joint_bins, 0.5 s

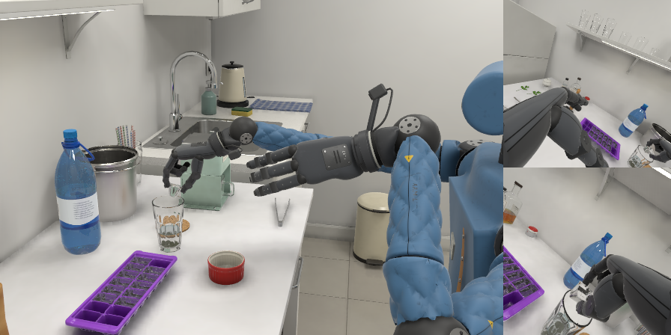R joints 94 12 -60 48 47 -50 24, 825 -116 192, 37 10 -92, 90 18 39, 14, tips 17 25 124, 25 67 125, 6 44 75, -13 40 67. L joints 91 54 -32 133 58 -100 122, 504 227 384, 61 -62 -49, -73 -69 -3, 96, tips 17 13 122, 29 -106 124, 6 -107 125, -18 -107 121. Torso joints 283. Camera 401 1043 670, 18 -93 -33, -98 -20 1

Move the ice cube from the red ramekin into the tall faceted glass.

131 116 124 102 101 137 156 33 128 128 128 128 128 128 128 128 128 128 128 128 128 128 128 128 128 128 128 255 128 128 128 128 128 128 128 128 128 128 128 128 128
